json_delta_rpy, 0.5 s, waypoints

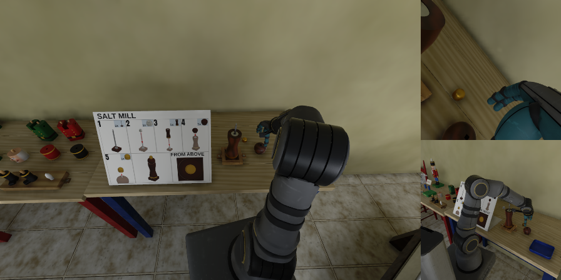R 461 -202 899, 1 0 -100, 99 -11 1, 72, tips 12 -3 104, 20 81 106, 5 81 105. Base. Camera 16 140 1446, 65 -16 -74, -23 -97 0

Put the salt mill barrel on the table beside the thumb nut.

{"arm": {"position": {"x": 1.5, "y": 116.8, "z": 83.9}, "rotation": {"roll": -0.1, "pitch": 0.3, "yaw": -5.1}, "grip": 0.90, "thumb": {"thumb_x": 0.1, "thumb_y": -0.2, "thumb_z": 0.0}, "index": {"index_x": -0.1, "index_y": 0.1, "index_z": 0.0}, "middle": {"middle_x": 0.0, "middle_y": 0.4, "middle_z": 0.0}}}
